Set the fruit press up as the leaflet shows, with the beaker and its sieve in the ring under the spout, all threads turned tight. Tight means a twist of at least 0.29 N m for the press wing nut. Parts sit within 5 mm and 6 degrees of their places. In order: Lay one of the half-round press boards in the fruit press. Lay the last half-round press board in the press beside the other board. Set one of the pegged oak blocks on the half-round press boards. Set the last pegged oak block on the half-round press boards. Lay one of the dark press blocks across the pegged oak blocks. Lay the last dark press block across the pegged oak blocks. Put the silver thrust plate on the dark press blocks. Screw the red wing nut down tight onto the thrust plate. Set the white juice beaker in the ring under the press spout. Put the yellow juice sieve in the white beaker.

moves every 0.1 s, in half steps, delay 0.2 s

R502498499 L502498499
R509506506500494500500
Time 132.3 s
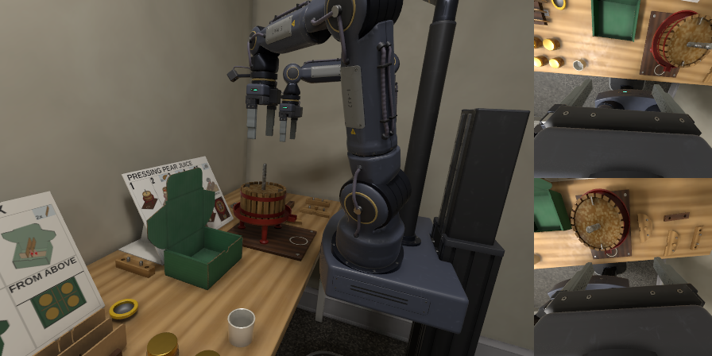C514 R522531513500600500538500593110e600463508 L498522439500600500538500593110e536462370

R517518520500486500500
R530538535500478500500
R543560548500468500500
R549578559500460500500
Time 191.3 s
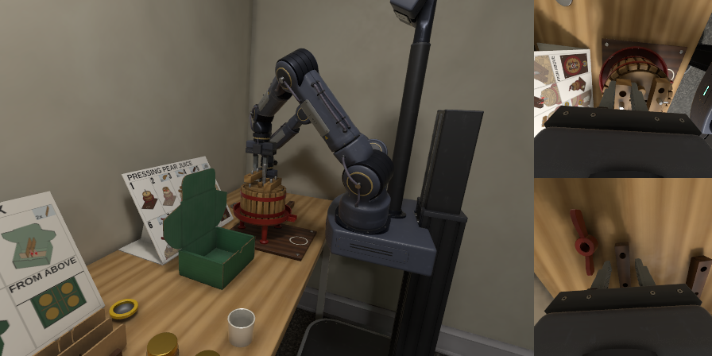C514 R506614613500600500590500457043e549505571 L498566516500600500593500462025e520477447

hold
hold
R502496499
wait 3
L503502498500498500500
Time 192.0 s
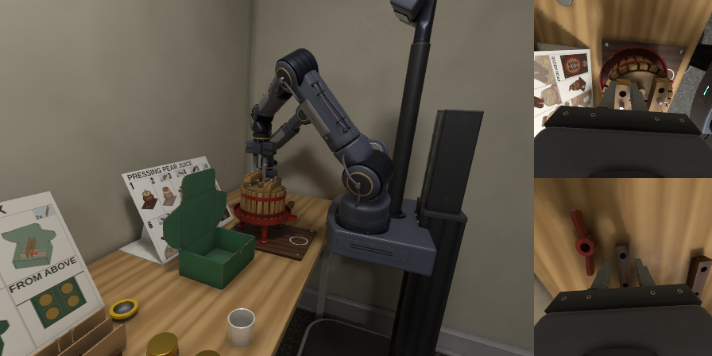C514 R506614613500600500590500457043e549505571 L498566516500600500593500462025e520477447

L503506498
L505508497500498500500
L505508497
L502510496
L501510497
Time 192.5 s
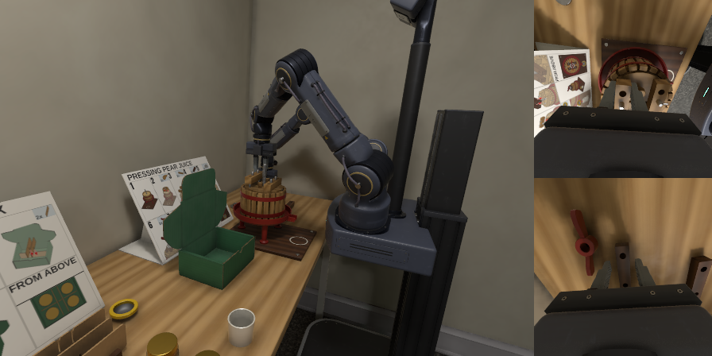C514 R506614613500600500590500457043e549505571 L498568516501600500593500464025e520477447

L501510497
L502510499
L502510499
L503510498
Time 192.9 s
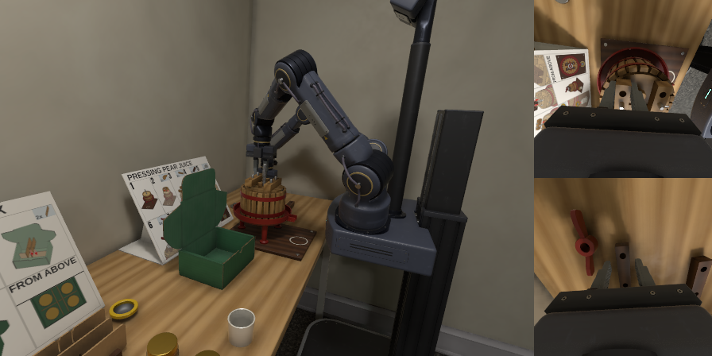C514 R506614613500600500590500457043e549505571 L498570516500600500593500464025e519478448

L502506496
L501498497
hold
hold
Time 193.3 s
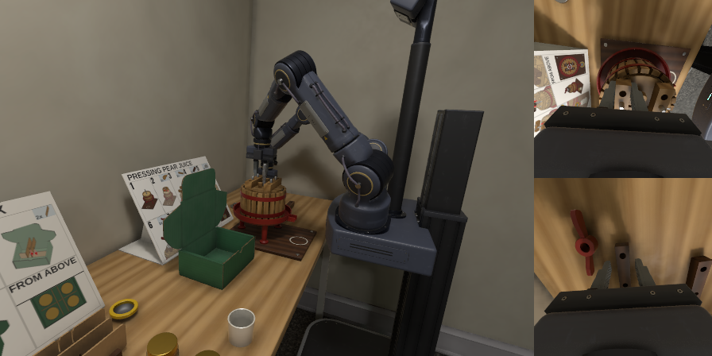C514 R506614613500600500590500457043e549505571 L498571516500600500593500464025e519478448

L503498498
hold
hold
R502514499 L502498499501500502510
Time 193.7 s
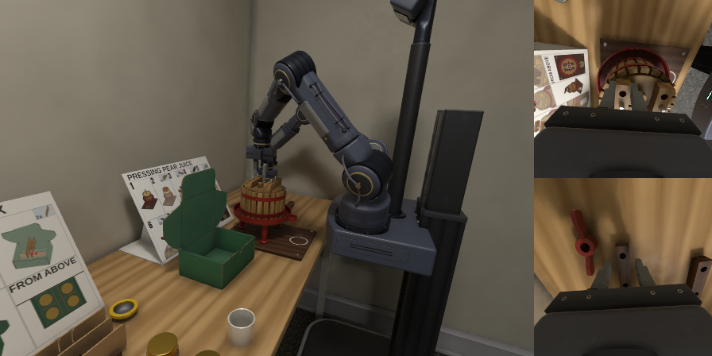C514 R506614613500600500590500457043e549505571 L498571516500600500593500464025e519478448

R503528498 L502498499501500502507
R502532499
R502526499500500500460
R502514499500500500460
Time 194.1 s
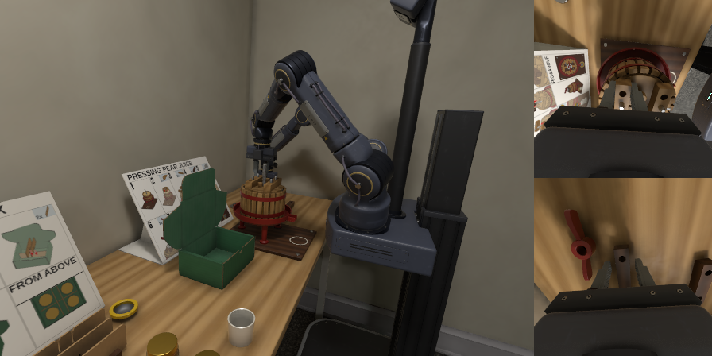C514 R506619613500600500590500457043e548508572 L498571516500600500593500464026e519478448

R501504497500500500460
R501500497
L501500497
R502498499500500500467
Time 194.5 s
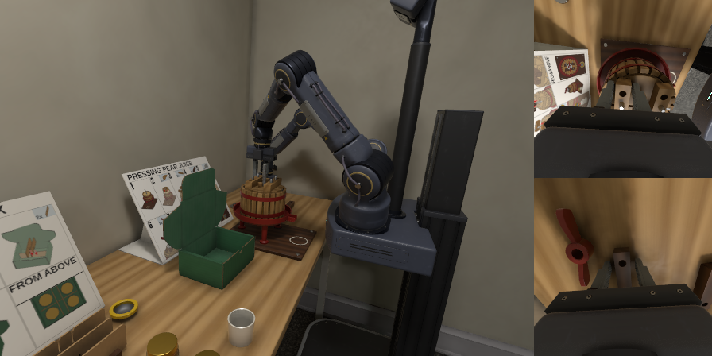C514 R506621613500600500590500457033e547510572 L498571516500600500593500464032e519478448

hold
hold
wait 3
R503480482501494502500 L501468497
R501460461501484502500 L494438494
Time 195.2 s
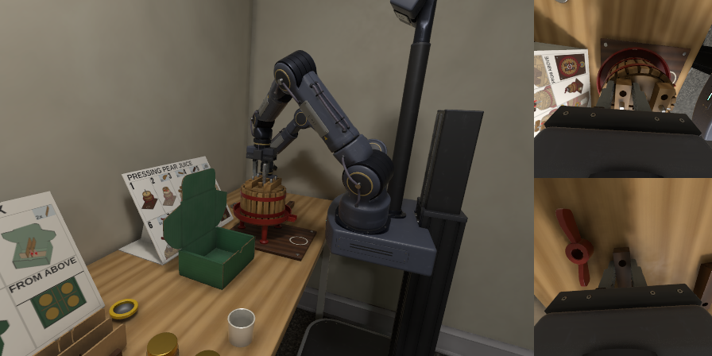C514 R506622613501600500590499457025e547510572 L498571516500600500593500464032e519478448

R499442436500472500500 L483424485500498500500
R500434415499462498500 L468430473
R498428401500456500500 L458454453
R499424396500452500500 L455484434
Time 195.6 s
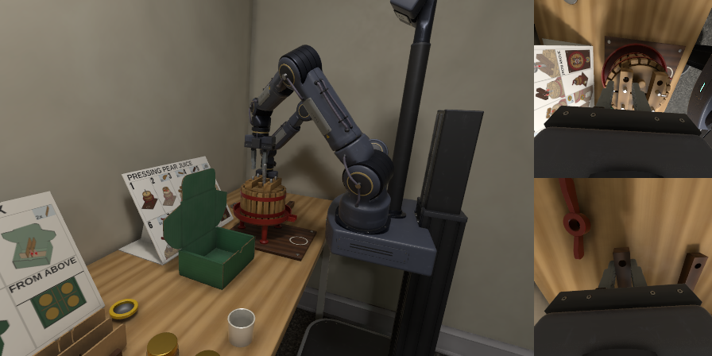C514 R506610600500600500597500476025e550497565 L494557513500600500593500464032e522475443

R500424393499450498500 L464512411
R498424394499448498500 L482530395
R498424394500448500500 L500544388
R499424396500448500500 L513550387
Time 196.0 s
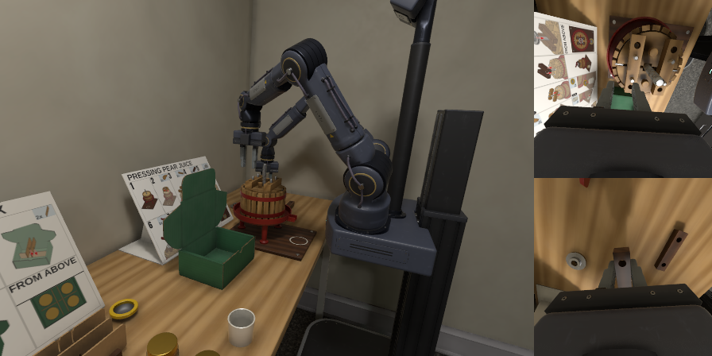C514 R505594577500600500599500514025e558482554 L486558495500600500593500464032e524473431

R500424400499446498500 L522554391
R502422399499444498500 L529558393
R501424397497446499500 L532558394
R499428398498450501500 L533556396
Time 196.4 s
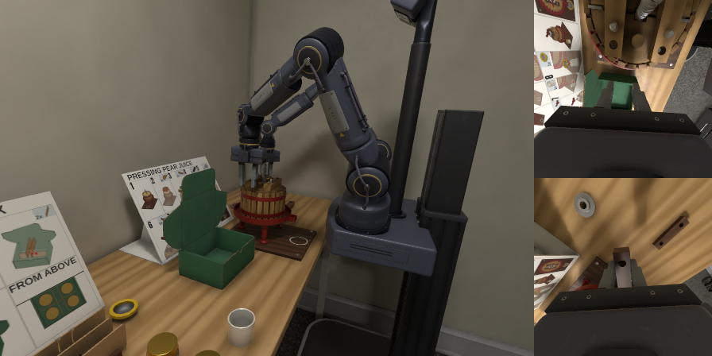C514 R504577554500600500585500553025e567472545 L490571470500600501594500465032e531470418

R496434398500454500500 L531554397
R492440396500458500500 L529550398
R489450398500464500500 L527544402
R489460405500466500500 L526540407
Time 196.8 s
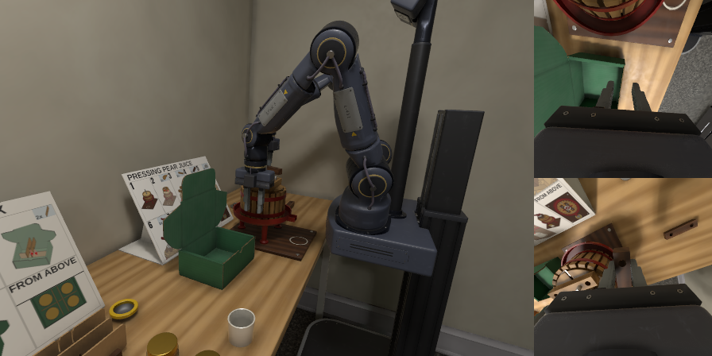C514 R502562531500600500560500580025e572468539 L496583447500600501593500464032e537469410

R490478418499470498500 L522536419
R492494429497476499500 L519534433497502499500
R495512456498486501500 L512528456
R499522479501492502500 L506522477
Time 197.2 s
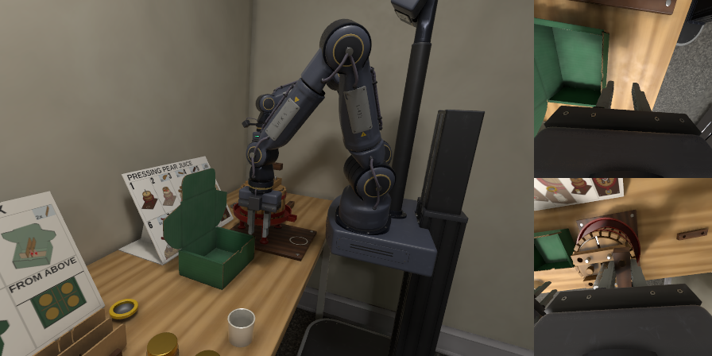C514 R500557512500600500540500592025e569469533 L500592429500600500593500464032e539469406

R502516492 L505512492
hold
L503498501
hold
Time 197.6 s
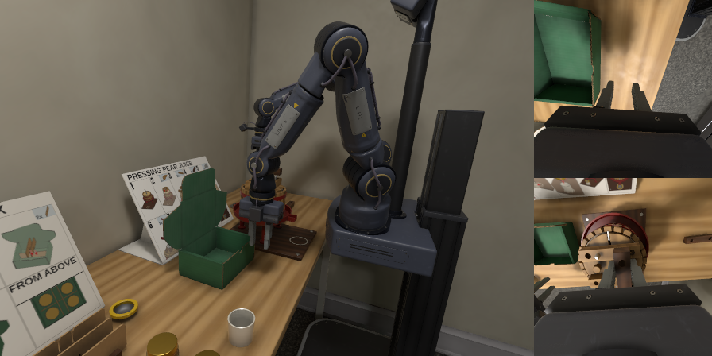C514 R499560509500600500537500593025e567469531 L501595425500600500593500464032e537470405

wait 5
R502500503 L504498502
R503500505
hold
hold
hold
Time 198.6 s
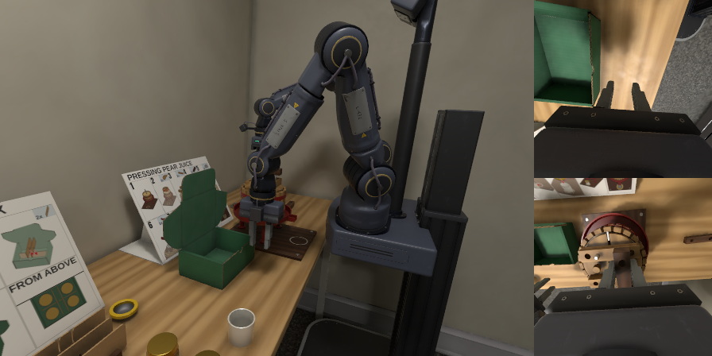C514 R499561510500600500537500593025e568469531 L501595425500600500593500464032e538470405

R502500499 L501498502
R502504496
R502508496
R502510499
R503510501
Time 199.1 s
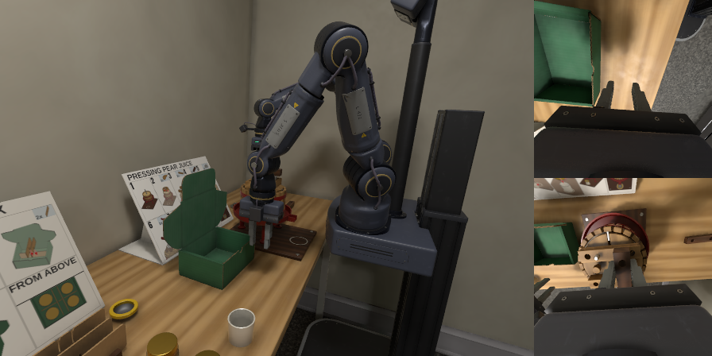C514 R499562509500600500537500593025e567470531 L501595426500600500593499464032e537470405

R503510501
R503510501
R504510502
R504510502
